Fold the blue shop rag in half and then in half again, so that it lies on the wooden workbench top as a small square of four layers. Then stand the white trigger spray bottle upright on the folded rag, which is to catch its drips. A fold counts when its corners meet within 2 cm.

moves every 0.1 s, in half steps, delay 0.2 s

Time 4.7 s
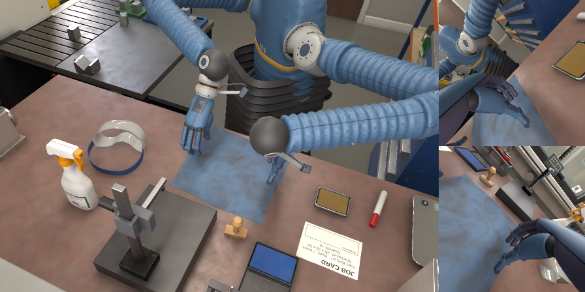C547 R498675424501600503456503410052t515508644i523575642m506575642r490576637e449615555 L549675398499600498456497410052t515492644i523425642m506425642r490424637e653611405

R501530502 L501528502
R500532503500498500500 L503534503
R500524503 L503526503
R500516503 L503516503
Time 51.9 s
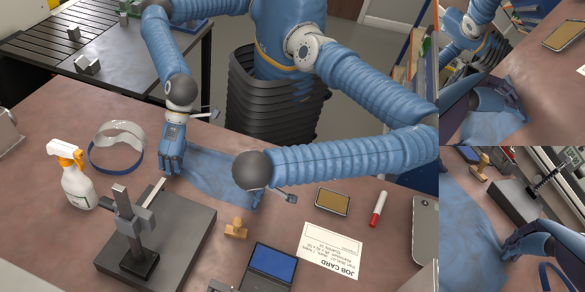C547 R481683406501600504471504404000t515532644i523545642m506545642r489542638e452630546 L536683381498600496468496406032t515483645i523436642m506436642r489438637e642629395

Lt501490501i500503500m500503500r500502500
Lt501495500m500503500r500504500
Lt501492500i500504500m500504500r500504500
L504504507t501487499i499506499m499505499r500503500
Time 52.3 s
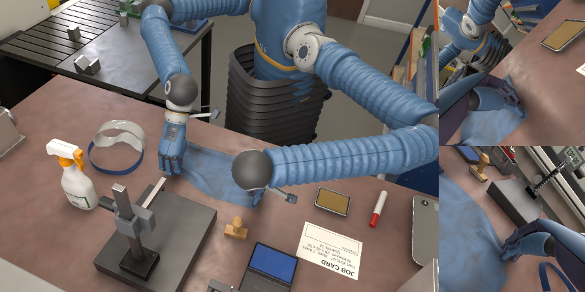C547 R481683406501600504471504404000t515532644i523545642m506545642r489542638e452630546 L536683381498600496468495406018t514474645i522442640m506440641r489441637e642629395

L505504512t501485499i499506498m499505499r500503500
L505502512t501486499i500506499m500505499r500504500
L503502510t501487499i500506499m500505500r500505500
L503502510t501488499i500506500m500506500r500506500
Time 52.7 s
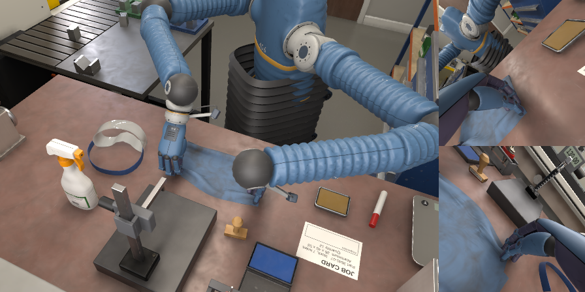C547 R481683406501600504471504404000t515532644i523545642m506545642r489542638e452630546 L537683382498600496468495406004t514465644i522448639m505445640r489446637e643628395

L503502510t502488499i499507499m500505500r500505500
L503502510t502487499m500505500r500504500
L503502510i499507498m500505499r500503500
L503502510t502486498i499507498
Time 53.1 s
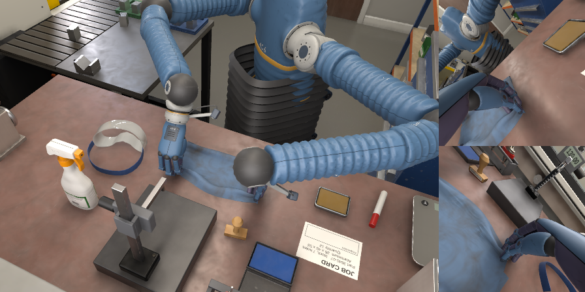C547 R481683406501600504471504404000t515532644i523545642m506545642r489542638e452630546 L537683383498600496468496406000t514464644i522451641m506450641r489452637e643627396

L502502509t502485498
Lr500501500
Lt502484498i499507497m500504499r500502500
hold
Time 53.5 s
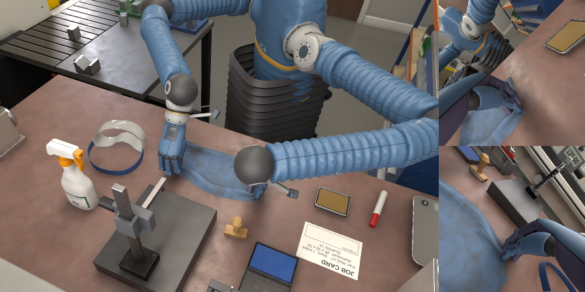C547 R481683406501600504471504404000t515532644i523545642m506545642r489542638e452630546 L538683385498600496467496406000t514465643i523452641m506452641r489456637e644625396

hold
Lm500505499
Lt502483498
hold
Li498507497
R501500502
R501492504 L501494504
R502482506 L502482506
R505464512 L505464512
R507448518 L507450518i498508497
R510442523 L511444522e507480508
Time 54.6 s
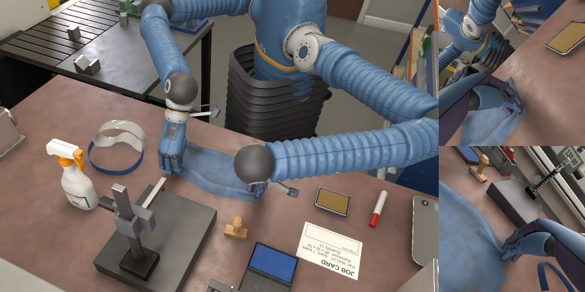C547 R481682406501600504471505404000t515532644i523545642m506545643r489542638e452629546 L538681385499600496467496406000t514465643i523452641m506452642r489456637e644625396

R510448523 L510446523e507480508
R507458520 L508456522r500501500
R506466516 L506466516
R506482510 L505482509
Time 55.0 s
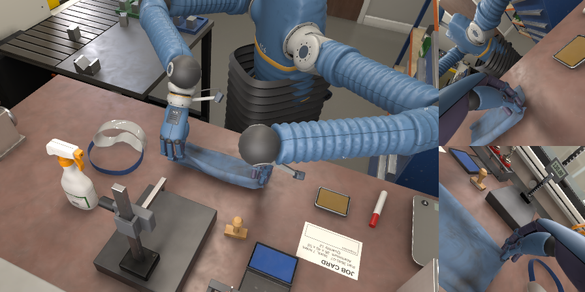C547 R483671410501600504471504404000t515532644i523545642m506545643r489542638e451624549 L539671389498600496467496406000t514465643i523452641m506452642r489456637e646620398

hold
L503496503
R500496503
hold
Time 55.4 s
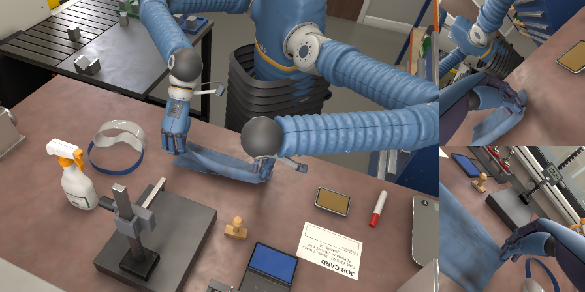C547 R483668411501600504471504404000t515532644i523545642m506545643r489542638e451621551 L540668390499600496467496406000t514465643i523452641m506452642r489457637e647618399

hold
hold
R501502502 L496508493
R501506502 L491520484
R503510500 L490532479
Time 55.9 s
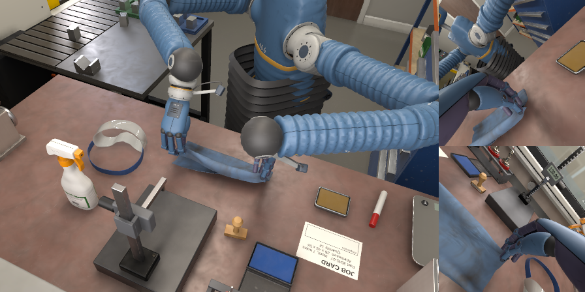C547 R483668411501600504471504404000t515532644i523545642m506545643r489542638e451621551 L540668390499600496467496406000t514465643i523452641m506452642r489457637e647618399

R503510500 L490536479
R504508502 L495536485
R501506502 L498532494
R501506502 L501522504
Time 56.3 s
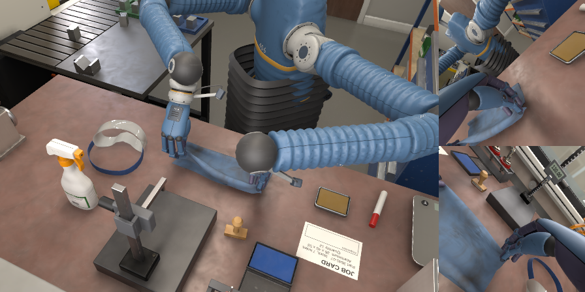C547 R483671411501600504471504404000t515532644i523545642m506545643r489542638e451622550 L538676386499600497467496406000t514465643i523452641m506452642r489457637e644623397

R501508502 L505516512
L506510513
L506506513
hold
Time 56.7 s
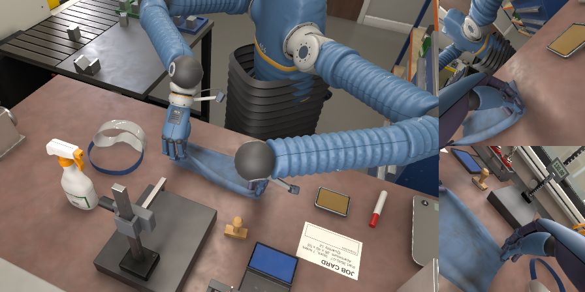C547 R484673411501600504471505404000t515532644i523545642m506545643r489542638e450623550 L538681386499600496467496406000t514465643i523452641m506452642r489457637e644624397

hold
hold
Lt502486499i499506498m500503499r500498500
L501496502t501498501i500497500m500495500r500490501
L500496500t501512501i500487501m500486500r500483501
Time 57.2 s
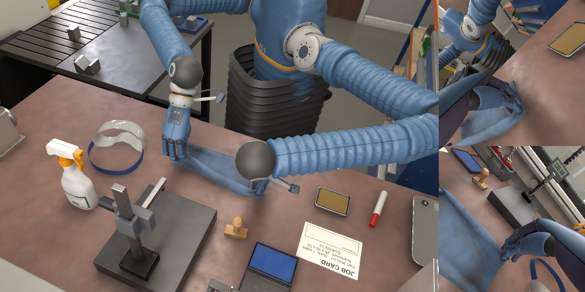C547 R484673411501600504471504404000t515532644i523545642m506545643r489542638e451623550 L538682387499600496467496406000t514465643i523452641m506452642r489457637e645623397

L497496497t500517501i500484501m500484500r500480500
L499494496t500518500i500486500
L499494496t500509500i500494500
L497494497t500503500e489510493
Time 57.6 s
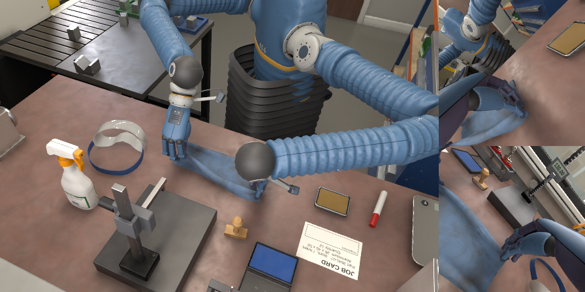C547 R484673411501600504471504404000t515532644i523545642m506545643r489542638e451623550 L538682386499600496467496406024t515477645i523439642m506438642r489438638e645624397

L497492497e492512494
L499486496
L500476497
L502464499e494492500
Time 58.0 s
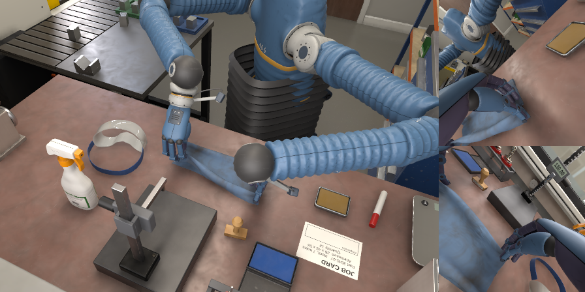C547 R484673411501600504471504404000t515532644i523545642m506545643r489542638e451623550 L537681385499600496467496406032t515482645i523435642m506435642r489434637e644624396

L501456502e491464505
L500458503e492458507
L501468504e494470505
L503482503e493488501
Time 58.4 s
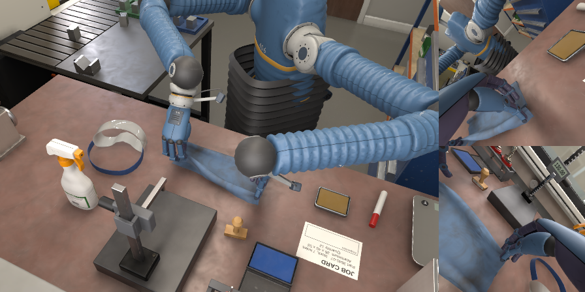C547 R484673411501600504471504404000t515532644i523545642m506545643r489542638e450624550 L537674384499600496467496406032t515482645i523435642m506435642r489434637e643620397

hold
hold
hold
hold
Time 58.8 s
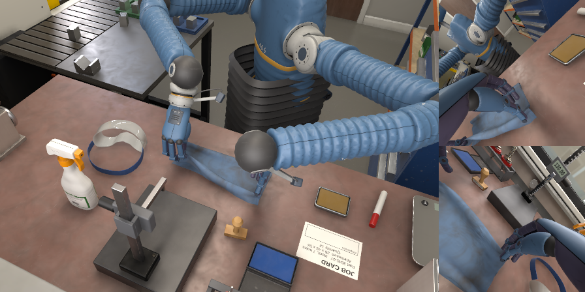C547 R484673411501600504471504404000t515532644i523545642m506545643r489542638e451624550 L537672384499600496467496406032t515482645i523435642m506435642r489434637e643615399

hold
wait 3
R503486510
R507472518
R509458526
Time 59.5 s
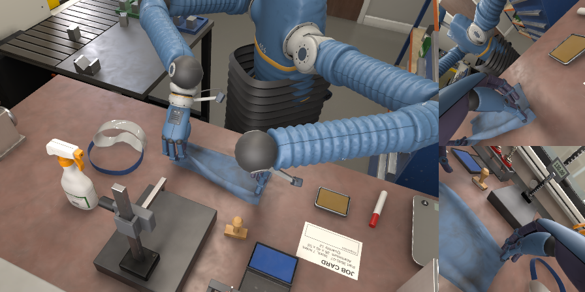C547 R484673411501600504471504404000t515532644i523545642m506545643r489542638e451624550 L537672384499600496467496406032t515482645i523435642m506435642r489434637e643615399

R511450535
R512450542e498452523
R516454547e501440526 L501496504
R519460552e497454527
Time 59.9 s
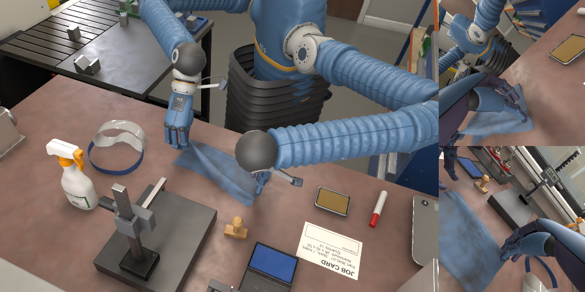C547 R486665416501600504471504404000t515532644i523545642m506545643r489542638e449619553 L537672384499600496467496406032t515482645i523435642m506435642r489434637e643615399

R521470556e491478523
R524478559e487490525
R524484559
R527492559
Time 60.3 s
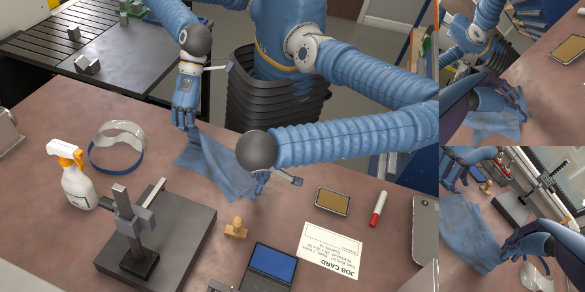C547 R490658427501600504471504404000t515532644i523545642m506545643r489542638e447608561 L538672384499600496467496406032t515482645i523435642m506435642r489434637e643615399

R528506557
R528516555
R527522550
R524522543
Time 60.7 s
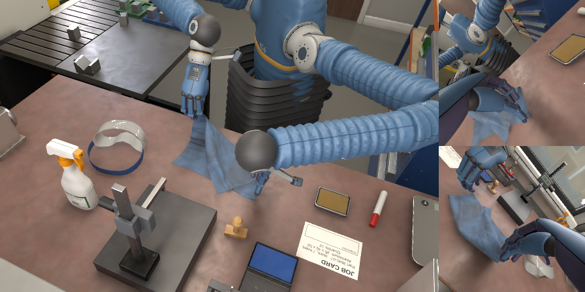C547 R495658438501600504471504404000t515532644i523545642m506545643r489542638e443606569 L537672384499600496467496406032t515482645i523435642m506435642r489434637e643615398

R520518533
R511508519
R505500509
hold
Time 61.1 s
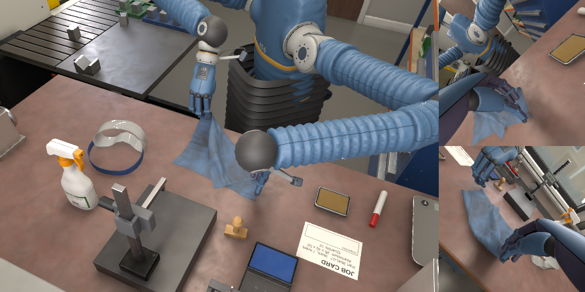C547 R500663446501600504471504404000t515532644i523545642m506545643r489542638e441606573 L537672384499600496467496406032t515482645i523435642m506435642r489434637e643615398

hold
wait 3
R502506506 L499506514500514500500e484482500
R503518510 L495516525500532500500e475474498
R505524515 L493522532500540500500e467464499
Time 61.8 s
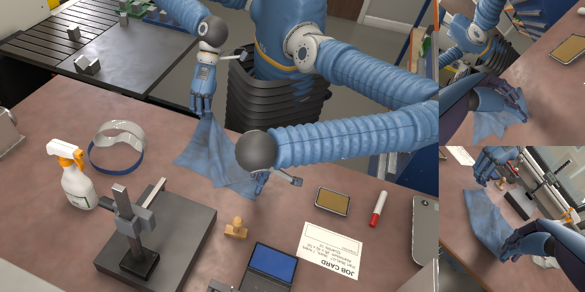C547 R500663446501600504471504404000t515532644i523545642m506545643r489542638e441606574 L537672384499600496467496406032t515482645i523435642m506435642r489434637e643615398

R503522513 L493522529500536500500e472472498
R505522512 L498526520500522500500e479496494
R506524510 L501528507e489516491
R508524512 L501524502
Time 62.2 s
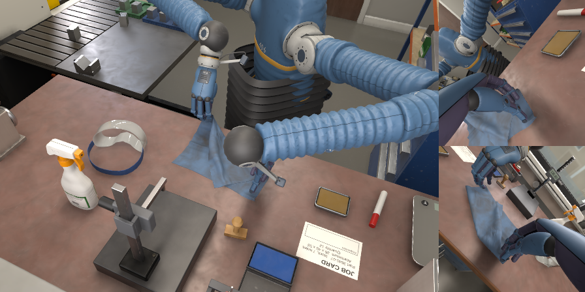C547 R501668448501600504471504404000t515532644i523545642m506545643r489542638e440608574 L536676390498600497445496416032t515482645i523435642m506435642r489434637e638606399

R505520512 L501518502
R502512509 L503512503
R502502506 L501506504
Lt500499500
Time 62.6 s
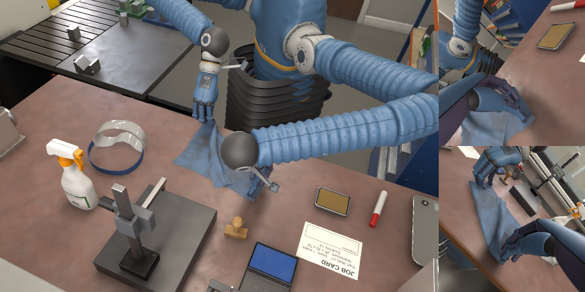C547 R502674450501600504471504404000t515532644i523545642m506545643r489542638e438611575 L536683390498600497442496418032t515482645i523435642m506435642r489434637e637609398

L501502502
Lt500497500i500501500m500501500r500503500
Lt500493500i500504499m500502499r500506500
Lt500490501i500505499m500503499
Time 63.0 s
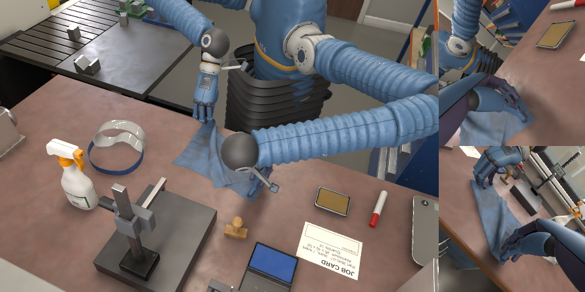C547 R502674451501600504471504404000t515532644i523545642m506545643r489542638e438611575 L536683390498600497443496418032t515482644i523436642m506435642r489435637e637609398

Rt501515499i498494497m499496498r500502500 Lt500486501i499506498m500504499r500504500
R502494506t500503500i499504499m500505499r500510500 Lt501483500i499507498m500505499r500503500
R504492507t500491501i500515500m500515499r500515500 Lt501484500
R504490507t500485500i500518500m500514499r500520500 Lt501486499i500505499m500504499r500503500
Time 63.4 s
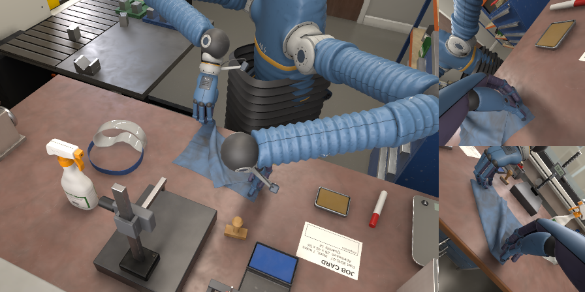C547 R502674451501600504471504404000t515532644i523545642m506546643r489543638e438611574 L536683390497600496443496418021t514477645i522442640m506439641r489441637e637609398

R498484504t500484500i500515500m500514500 Lt501488500i500505500m500505500r500505500
R494472500t500492500 Lt501489499i500506500m500505500r500505500
R485456489500502500500t500497500i500502500 Lt501489499i500506500m499506500r500506500
R475444474500504500500 Lt501490499i499506499r500505500
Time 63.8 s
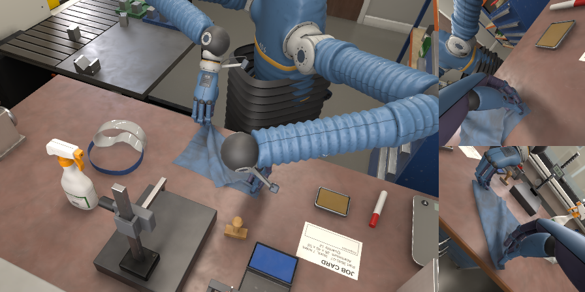C547 R502672451501600504471504404028t515520644i523564642m506563642r489564638e438610575 L536683390497600497443496418003t515465645i522448639m506445640r489445638e637609398

R465452456500508500500 Lt501488499i499507499m500505500r500505500
R459478437498512501500 Li499507498m500504500
R456500424498514501500 Lr500502500
R459512422500516500500 Lt502487498i499507497m500504499r500502500
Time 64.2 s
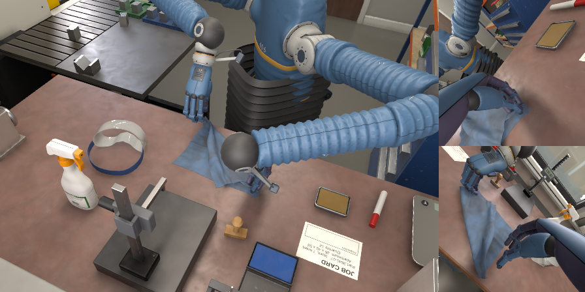C547 R496663444502600504467505406032t515518644i523565642m506565642r489565638e440607574 L536683390498600497443496418000t514464644i522450641m506449641r489452638e637609398

R462524425500516500500
R468540432498514501500 Lt502486498
R473548444497512503500 Li499508498m500505499r500502500
R480546459498510501500 L501502504t502485499
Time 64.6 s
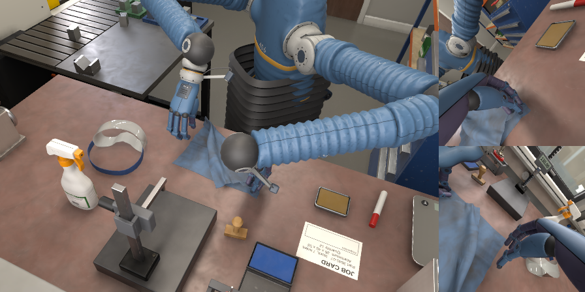C547 R487668427503600505457505410032t515518644i523565642m506565642r489565638e446610563 L536683390498600497443496418000t514464644i523451641m506450641r489454638e637609398

R489530475498506501500
R497514490 Lt501484498i498508497r500501500
hold
hold
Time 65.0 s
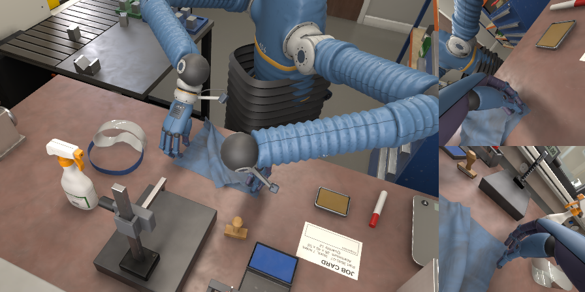C547 R483676419502600504451505413032t515518644i523565642m506565642r489565638e449615555 L536683390498600497443496418000t515465644i523452642m506451641r489456638e637609398

Li498508497m500505498
R503498503
R506510500
R507524499e500536487
R506528500e497548484
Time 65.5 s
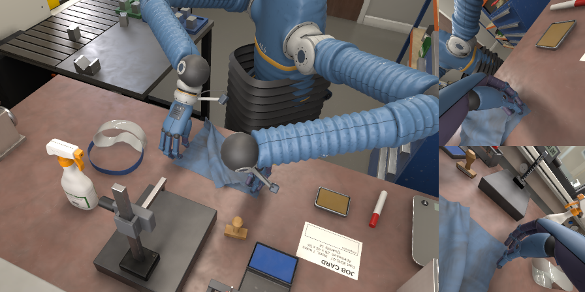C547 R483677419502600504451504413032t515518644i523565642m506565642r489565638e449616555 L536683390498600497443496418000t514465644i523452642m506452641r489456638e637609398

R503522503e497548487
R501514504e499532490
R500506503
Lt502483498
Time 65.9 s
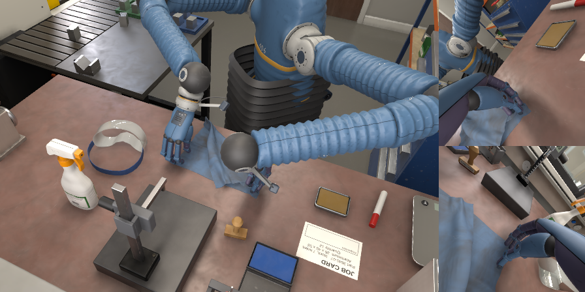C547 R484682419502600504451504413032t515518644i523565642m506565642r489565638e448623554 L536683390498600497443496418000t514465644i523452642m506452641r489456638e637609398

R501502502
L501502502r500501500
Ri500500501
Rt500501500
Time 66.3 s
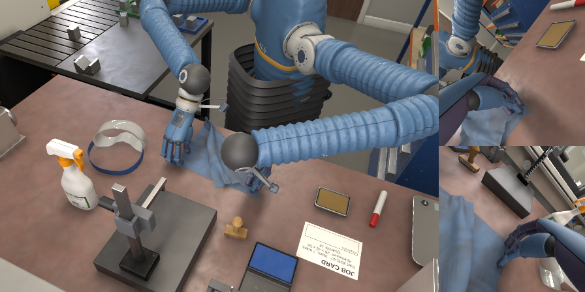C547 R484683419502600504451504413032t515518644i523565642m506565642r489565638e448624554 L536683390498600497443496418000t514465644i523452642m506452641r489456638e637609398

Rt500504500i500498500m500497500r500496500
Rt500505500i500495500m500496500r500494500
Rt500505500m500496500
Rt500505500i500496500m500496500r500494500
Rt500505500i500496500m500496500r500494500
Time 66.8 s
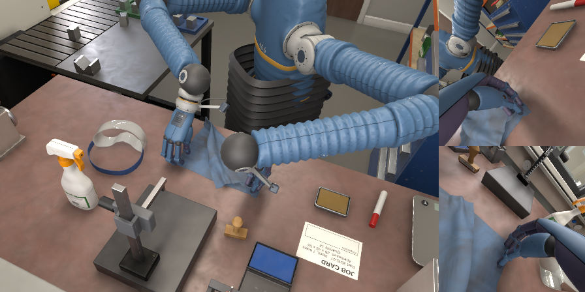C547 R484683419502600504451504413028t514519644i523562642m506563642r489562638e448624553 L536683390498600497443496418000t514465644i523452642m506452641r489457638e637609398

Rt501505500i500496500m500496500r500494500
Rt501505500i500496500m500496500r500494500
Rt501505500i500496500m500496500r500494500
Rt500505500i500496500m500496500r500494500
